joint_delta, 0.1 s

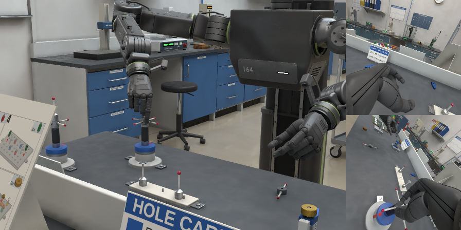R joints 110 56 -120 115 87 -37 12, 497 -158 125, 0 0 -100, 67 74 1, 7, tips 13 25 104, 13 54 105, 6 37 53, -8 36 47, -19 35 43. L joints 10 52 -13 123 31 -50 96, 546 237 137, 48 -68 -55, -82 -58 1, 27, tips 12 -12 104, 13 -67 105, 5 -37 63, -8 -34 56, -18 -33 50. Torso joints 692. Base. Camera 1348 604 416, -76 -60 -24, -62 78 1

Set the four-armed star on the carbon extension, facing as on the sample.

R500500500500500500500505t500496500i500504500m500500500r500499500l500500500 L500500500500500500500499t500500500i500500500m500500499r500500499l500500500 B500500500
